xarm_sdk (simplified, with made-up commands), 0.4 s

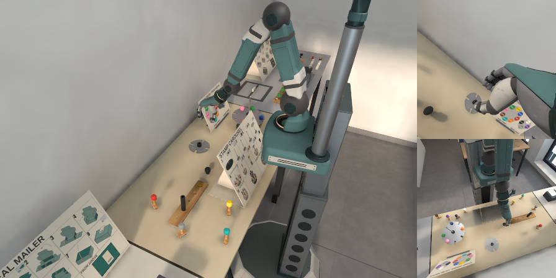R 453 -70 292, 1 -2 -100, 98 -19 1, 44, tips 15 17 124, 24 77 126, 7 77 125. Base. Camera 59 1140 1139, 24 -76 -61, -95 -31 1
arm.set_servo_cartesian([452.9, -70.1, 292.4, 179.3, 0.8, 78.9])
arm.set_gripper_position(391)
arm.move_thumb(15.4, 17.5, 124.5)
arm.move_index(23.6, 76.7, 125.8)
arm.move_middle(6.9, 76.6, 125.3)
base.move(0.0, 0.0, 0.0)

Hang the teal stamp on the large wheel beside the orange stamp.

arm.set_servo_cartesian([452.5, 68.2, 277.7, 179.4, 0.3, 98.1])
arm.set_gripper_position(393)
arm.move_thumb(15.5, 17.3, 124.5)
arm.move_middle(6.8, 76.6, 126.0)
